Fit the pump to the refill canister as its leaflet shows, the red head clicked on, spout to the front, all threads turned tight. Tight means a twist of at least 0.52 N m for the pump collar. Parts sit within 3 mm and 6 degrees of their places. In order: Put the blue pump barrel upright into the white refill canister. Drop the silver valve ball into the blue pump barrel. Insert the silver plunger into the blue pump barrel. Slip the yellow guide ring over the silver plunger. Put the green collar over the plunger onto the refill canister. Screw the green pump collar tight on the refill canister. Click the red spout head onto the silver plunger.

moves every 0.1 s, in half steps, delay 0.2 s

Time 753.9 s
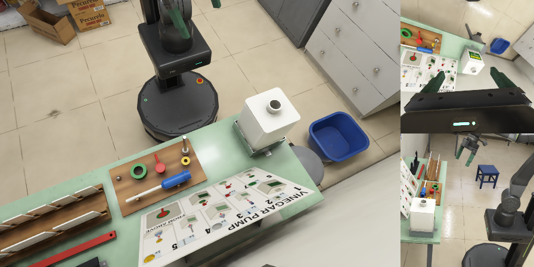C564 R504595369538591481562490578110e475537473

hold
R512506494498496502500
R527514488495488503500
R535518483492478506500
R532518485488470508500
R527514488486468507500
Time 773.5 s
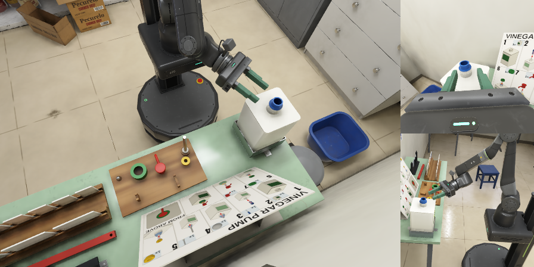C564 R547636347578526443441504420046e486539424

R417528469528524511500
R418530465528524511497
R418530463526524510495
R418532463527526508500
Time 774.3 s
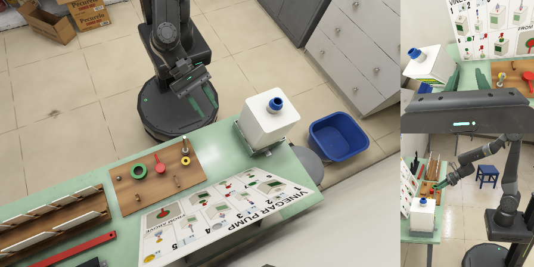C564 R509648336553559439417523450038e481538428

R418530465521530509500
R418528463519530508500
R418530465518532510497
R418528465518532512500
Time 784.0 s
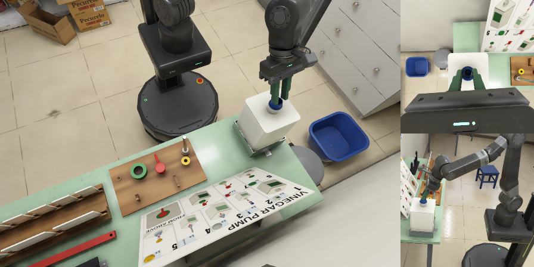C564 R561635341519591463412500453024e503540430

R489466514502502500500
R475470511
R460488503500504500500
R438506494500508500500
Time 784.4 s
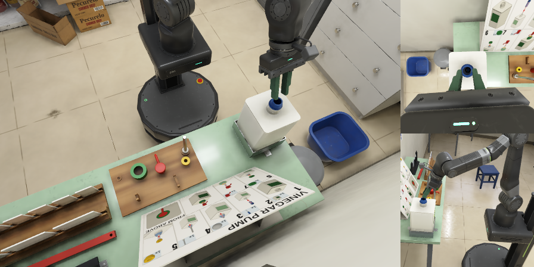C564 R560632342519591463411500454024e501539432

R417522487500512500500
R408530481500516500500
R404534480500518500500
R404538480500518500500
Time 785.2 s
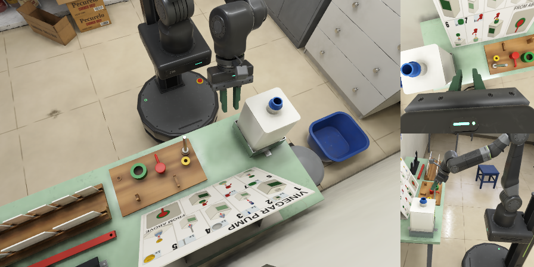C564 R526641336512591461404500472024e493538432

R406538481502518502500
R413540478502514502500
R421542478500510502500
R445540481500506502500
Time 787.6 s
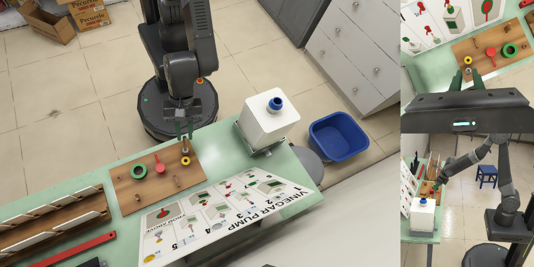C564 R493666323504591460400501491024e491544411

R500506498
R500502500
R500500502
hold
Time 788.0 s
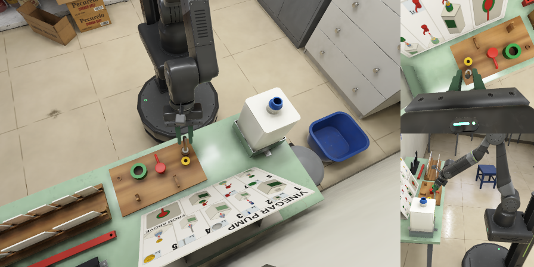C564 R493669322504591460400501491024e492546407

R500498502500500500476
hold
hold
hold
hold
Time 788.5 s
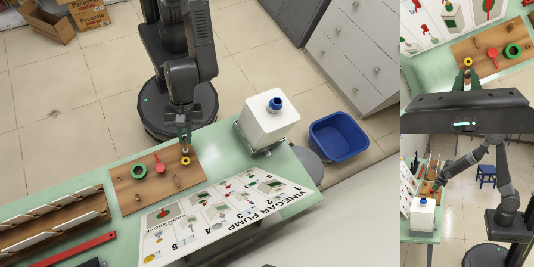C564 R493669322504591460400501491011e492546406

hold
R500472502
R503442503
R517422506500498500500
R535418510500494500500
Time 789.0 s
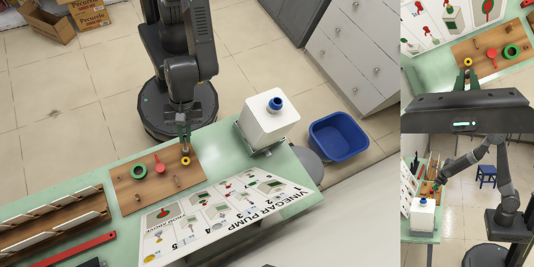C564 R493665322504591460400501491010e491545408

R554422516500488500500
R571428520500486500500
R581434523498484500500
R585438523500484500500
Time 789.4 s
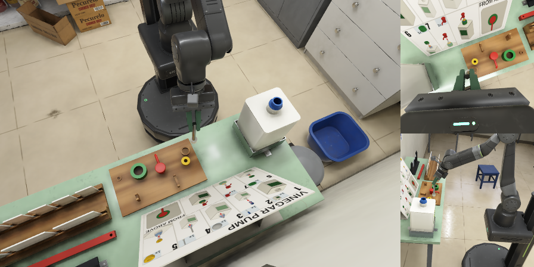C564 R500650324506591460401500486010e490540421

R585438523500484498500
R585438523500484498500
R583438523500484500500
R583440523500484500500
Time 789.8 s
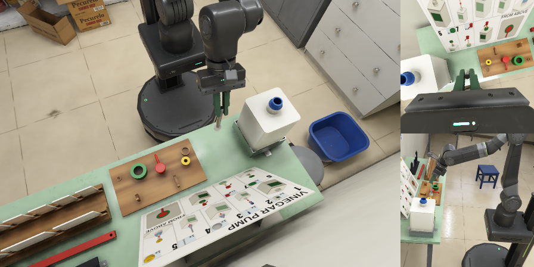C564 R519636329511591461403500474010e491538430

R583440523500484498500
R585438523500486498500
R585438523498486498500
R581442523498486500500
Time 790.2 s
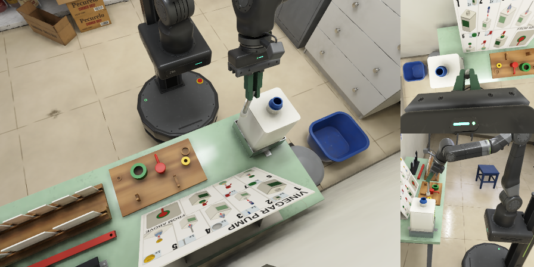C564 R540620334516591463408500461010e492537435

R573454521500490500500
R562468516
R541490511
R519510506
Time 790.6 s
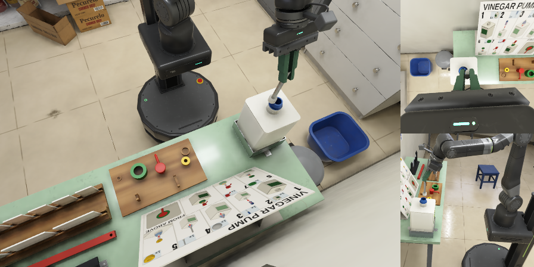C564 R555610339519591464411500454010e495537436

hold
R500502502
hold
hold
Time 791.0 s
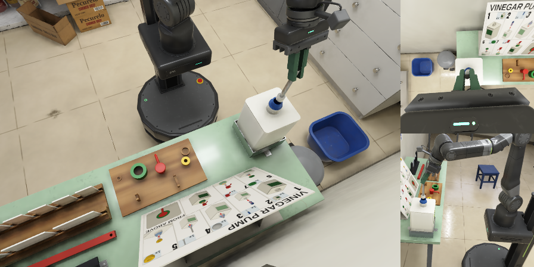C564 R561610340519591464411500454010e498538435

hold
hold
R496498499
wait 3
R497506503
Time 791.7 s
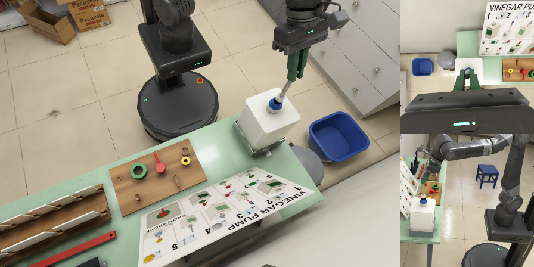C564 R561610340519591464411500454010e498538435

R495510503
R495510503
R498508502
R500508502
R500508502
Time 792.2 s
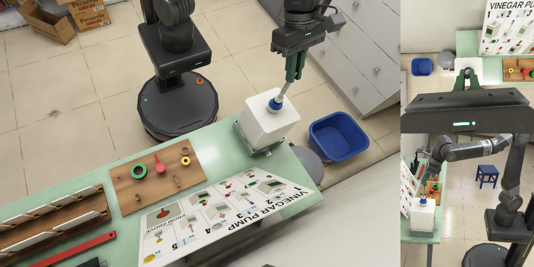C564 R561612340519591464411500454010e498538435

R498508502
R498508502
hold
hold
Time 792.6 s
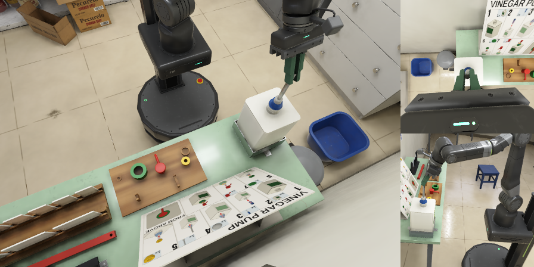C564 R561614340519591463411500454010e498538435

R500520500
R500534500
R498546502
R498552502
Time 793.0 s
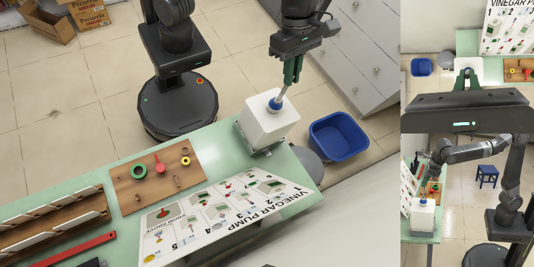C564 R561616340520591463411500454010e498538435

R498556500
R500556500
R500550500
R498544500
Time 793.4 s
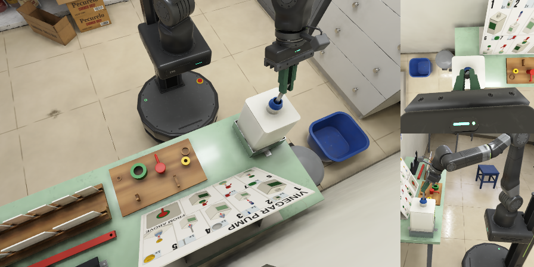C564 R561623340520591463411501454010e500539433

R498540500
R498536502
R498524502
hold
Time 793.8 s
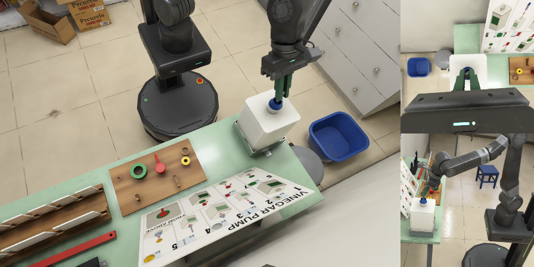C564 R561632340520591463411501454010e502539431

hold
R498508500
R500502500504500501518
hold
R498500502
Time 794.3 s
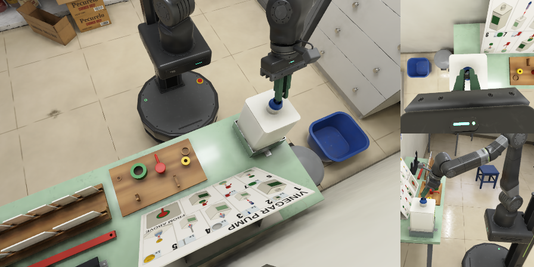C564 R561632340520591463411501454010e502540431

R498500502
R498500502500500500500
hold
hold
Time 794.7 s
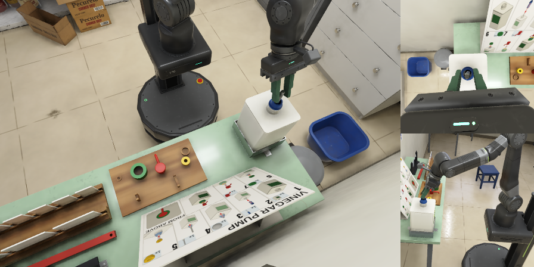C564 R561632340520591464411501454028e502540430

hold
R493472511
R485446521
R473438527
R464446523500502500500
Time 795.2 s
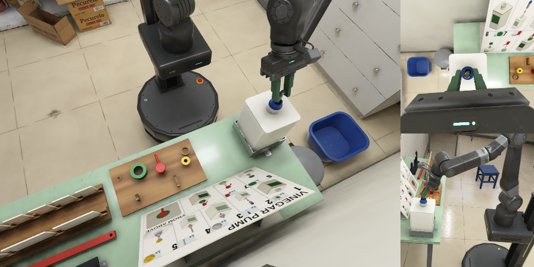C564 R560630341520591464411501454028e501539432

R451472509500504500500
R438504494500504500504
R426534481500506500500
R420554474500508502506
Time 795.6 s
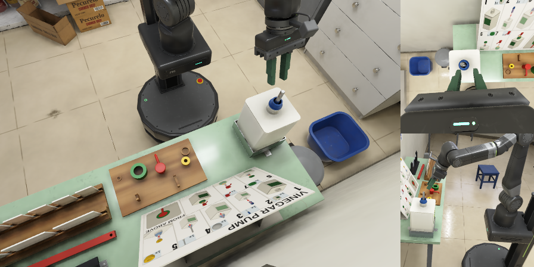C564 R553620345519591463411501455028e493537439

R421566468500508502500
R424572466500508500507
R428576465500508500500
R430578466500508502500
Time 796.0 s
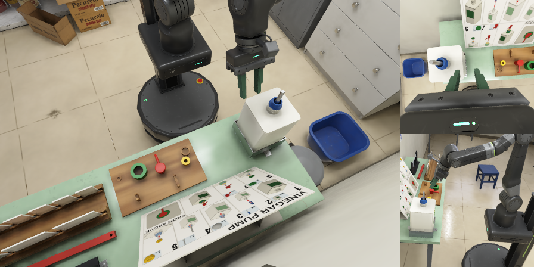C564 R536630339517591463408501460034e491537437

R432578464498508502500
R432578464498506500504
R432578464500506500500
R434578465500508502500
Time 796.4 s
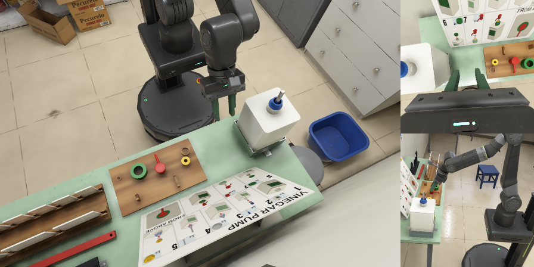C564 R520648331515591461406500465037e493539426

R436578467498508502500
R436578467498508500503
R438580467500506500500
R443578471500504502500
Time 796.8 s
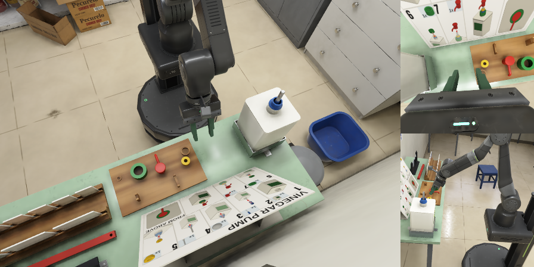C564 R505666323513591460405500470041e494545410

R457564480
R476546490
R489524495
hold
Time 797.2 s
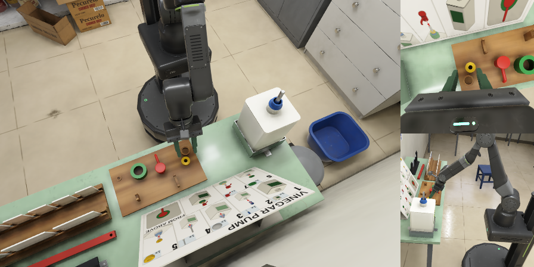C564 R493683317511591460404500473044e492553394

hold
hold
hold
hold
R502498502
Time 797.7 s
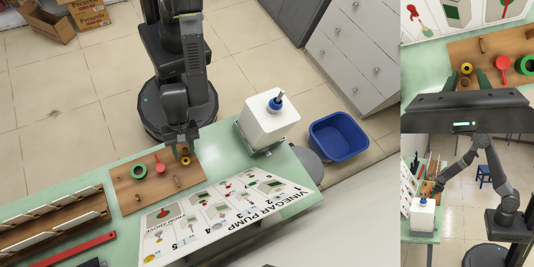C564 R492686316511591460404500473044e492555391

R503498503
hold
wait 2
R500510498500502498500
R502522492
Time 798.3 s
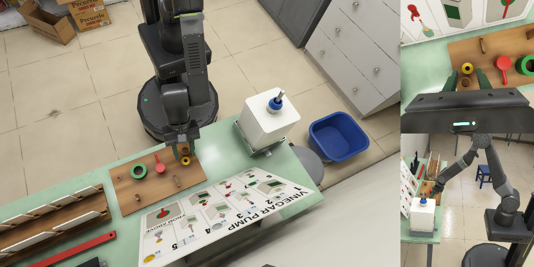C564 R492686316511591460404500473044e492555391

R502524490
R503518495
R502510498
R500502498
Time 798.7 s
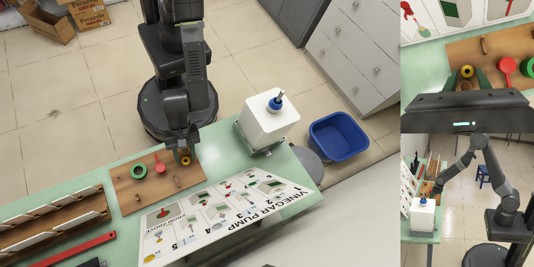C564 R493690314511591460403501474044e493558387

hold
hold
R500498502498500500460
R500498502498500500460
R500500502500500500460
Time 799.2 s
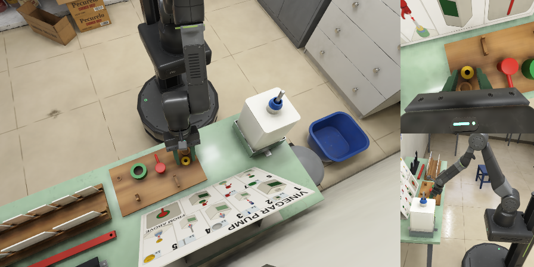C564 R493691313511591460403501474044e493559386

R502500502500500500462
hold
hold
hold
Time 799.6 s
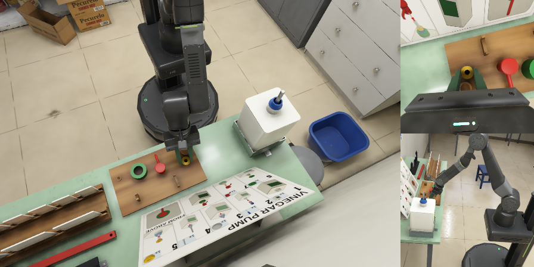C564 R493691314511591459403501474029e493559386

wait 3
R500472502
R502442502
R507414506
R515404507500498500500
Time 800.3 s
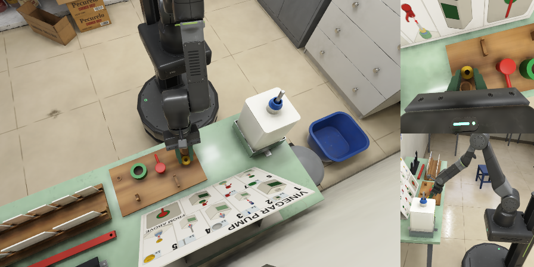C564 R493689313511591459403501474029e493558387

R532404513500494500500
R548410521500492500500
R563420529500492500500
R573430533500492500500
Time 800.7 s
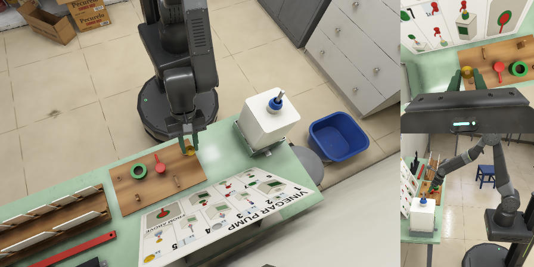C564 R498667316513591460404500471029e492548402

R576436534500492500500
R576436534500492500500
R576436534500492498500
R578438534500492498500
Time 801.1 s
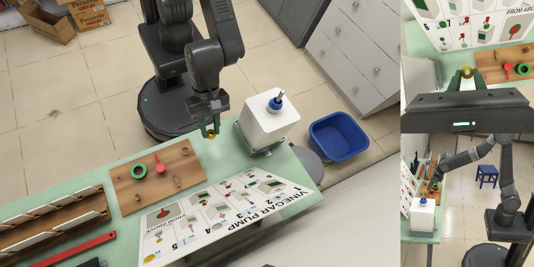C564 R514651323514591460406500466029e494542417

R576438534500492500500
R576436534500492500500
R576436534500492498500
R578436534500492498500
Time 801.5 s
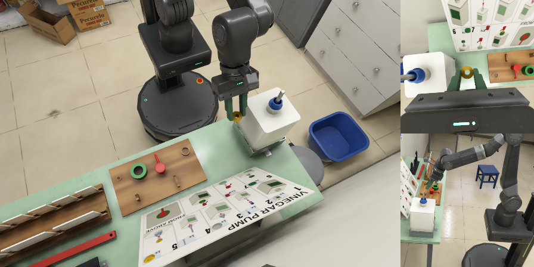C564 R529639329516591461408500461029e495539427

R576438534500492498500
R574440533500494500500
R567452530500496500500
R558468525
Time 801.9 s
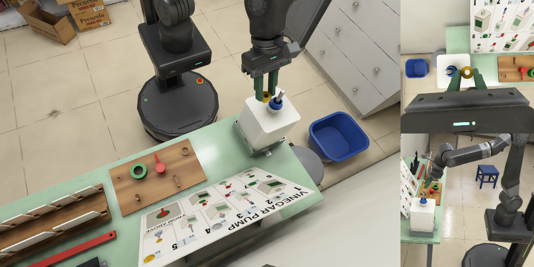C564 R549623337519591462411501455029e495538434

R535490516
R517508508
R505510503
hold
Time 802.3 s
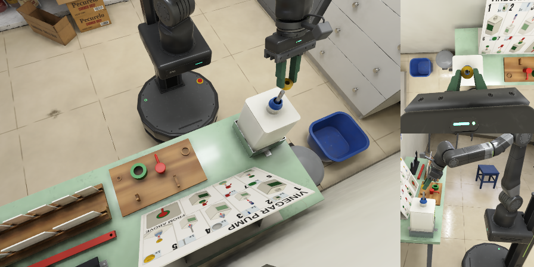C564 R559618342520591463411500454029e497538436

hold
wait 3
R496500499
hold
hold
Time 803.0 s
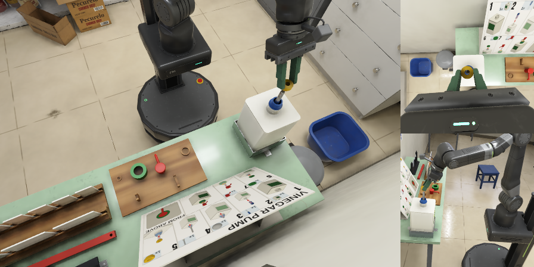C564 R560619342520591463411501454029e498538435

hold
R500506502
R500514502
R498514502
R498510502
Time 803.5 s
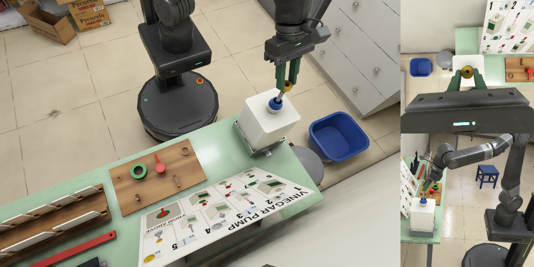C564 R560620342520591463411501454029e498538435

R498510500
R500510500
R500508502
R498506502
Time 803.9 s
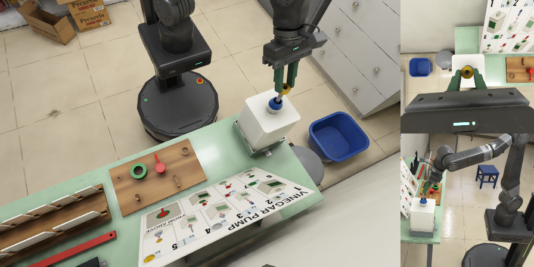C564 R560624342520591463411501454029e498538435

R498504502
hold
hold
hold
